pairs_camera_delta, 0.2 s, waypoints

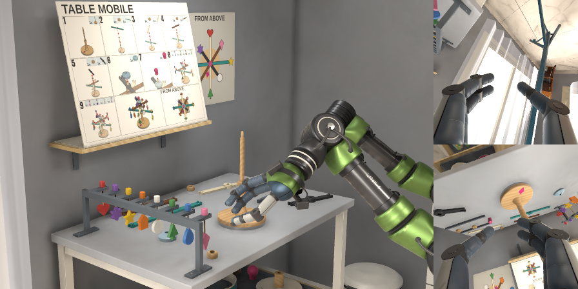R 242 68 1769, -59 61 53, -69 -5 -72, 39, tips 0 -28 145, 12 28 147, -12 27 146. L 41 136 1206, -80 55 21, 7 44 -90, 39, tips 0 28 146, 12 -28 146, -12 -28 146. Base. Camera 1405, 0 -98 -22

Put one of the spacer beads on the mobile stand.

R: position x=+0 y=+12 z=+3 rotation rx=-0.3 ry=-0.1 rz=+0.2 grip=+1 thumb thumb_x=+0 thumb_y=+0 thumb_z=+0 index index_x=+0 index_y=+0 index_z=+0 middle middle_x=+0 middle_y=+1 middle_z=+0 | L: position x=+0 y=+12 z=+3 rotation rx=+0.2 ry=-0.2 rz=-0.2 grip=-1 thumb thumb_x=+0 thumb_y=+1 thumb_z=-1 index index_x=+0 index_y=-1 index_z=-1 middle middle_x=+0 middle_y=-1 middle_z=-1
